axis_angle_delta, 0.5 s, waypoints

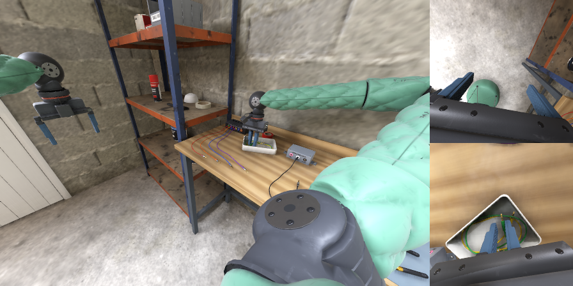R 368 -689 25, -5 11 -99, 100 -4 -5, 17. L 793 -119 159, 0 0 -100, 0 -100 0, 110. Camera 115 -76 390, 55 -67 -50, -77 -63 0

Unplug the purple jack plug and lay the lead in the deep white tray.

right position: 0.1 -0.1 2.3; rotation: -0.03 0.14 -0.99 11.4
left position: 0.0 -0.1 0.0
